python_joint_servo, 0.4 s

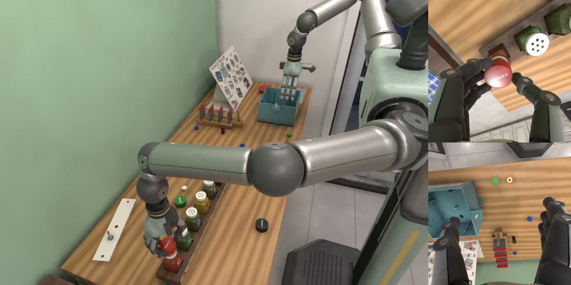R joints -19 128 23 131 -64 26 61, 400 -335 269, 1 0 -100, 0 100 0, 126, tips 0 -75 145, 23 74 147, 0 74 147, -23 74 147. L joints 106 49 -123 63 -76 19 158, 597 495 151, 0 0 -100, -58 -82 0, 40, tips 0 28 145, 23 -19 146, 0 -30 147, -23 -20 146. Torso joints 787. Base. Camera 265 858 859, 33 -73 -60, -93 -37 -5
right.servo_j([-0.325, 2.242, 0.407, 2.282, -1.123, 0.453, 1.068])
right.gripper.move(0.126)
right.move_thumb(0.000, -0.075, 0.145)
right.move_index(0.023, 0.074, 0.147)
right.move_middle(0.000, 0.074, 0.147)
right.move_ring(-0.023, 0.074, 0.147)
left.servo_j([1.854, 0.859, -2.154, 1.100, -1.326, 0.328, 2.757])
left.gripper.move(0.040)
left.move_thumb(0.000, 0.028, 0.145)
left.move_index(0.023, -0.019, 0.146)
left.move_middle(0.000, -0.030, 0.147)
left.move_ring(-0.023, -0.020, 0.146)
torso.move(0.787)
base.move(0.000, 0.000, 0.000)

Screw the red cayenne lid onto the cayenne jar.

left.servo_j([1.850, 0.851, -2.155, 1.090, -1.328, 0.333, 2.754])
left.gripper.move(0.026)
left.move_thumb(0.000, 0.015, 0.141)
left.move_index(0.023, -0.015, 0.145)
left.move_middle(0.000, -0.018, 0.145)
left.move_ring(-0.023, -0.015, 0.145)
